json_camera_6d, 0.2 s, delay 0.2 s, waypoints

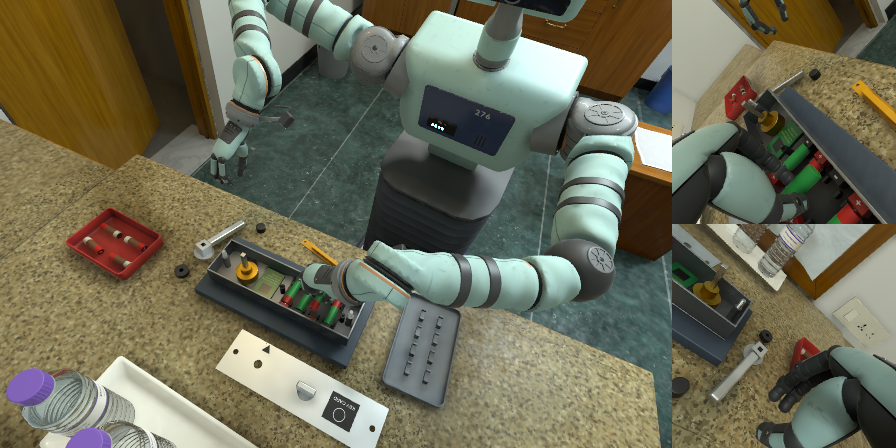R -212 -100 737, -8 61 79, -64 57 -51, 19, tips 13 24 104, 20 55 105, 6 55 105. L -28 126 619, -7 61 79, 90 38 -21, 3, tips 13 -29 104, 13 -51 105, 6 -38 52. Base. Camera 646, 8 -61 -79
{"right": {"position": [-0.212, -0.100, 0.737], "rotation": [0.762, 0.547, -0.347, -0.642, 0.571, -0.511], "gripper": 0.019, "thumb": [0.013, 0.024, 0.104], "index": [0.020, 0.055, 0.105], "middle": [0.006, 0.055, 0.105]}, "left": {"position": [-0.028, 0.126, 0.619], "rotation": [0.433, -0.693, 0.576, 0.898, 0.384, -0.213], "gripper": 0.003, "thumb": [0.013, -0.029, 0.104], "index": [0.013, -0.051, 0.105], "middle": [0.006, -0.038, 0.052]}, "base": [0.000, 0.000, 0.000]}

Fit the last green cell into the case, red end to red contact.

{"right": {"position": [-0.212, -0.100, 0.737], "rotation": [0.765, 0.546, -0.343, -0.638, 0.566, -0.521], "gripper": 0.019, "thumb": [0.013, 0.024, 0.104], "index": [0.020, 0.055, 0.105], "middle": [0.006, 0.056, 0.105]}, "left": {"position": [-0.028, 0.128, 0.622], "rotation": [0.432, -0.690, 0.581, 0.898, 0.385, -0.211], "gripper": 0.000, "thumb": [0.014, -0.039, 0.101], "index": [0.014, -0.041, 0.102], "middle": [0.006, -0.037, 0.053]}, "base": [0.000, 0.000, -0.001]}
